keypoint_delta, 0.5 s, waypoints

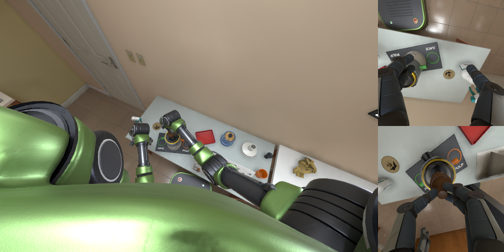R -135 829 369, 7 100 -5, 83 -9 -55, 10, tips 0 -14 145, 12 12 146, -12 12 147. L -322 839 306, 0 100 0, -93 0 37, 103, tips 0 60 146, 12 -60 147, -12 -60 147. Base. Camera 1116, 0 90 44, 100 0 0

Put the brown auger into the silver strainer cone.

R502535500503499493487501503t500509497i500492497m500491497 L500500500496500502504500498t500500500i500500500m500499500 B500500500
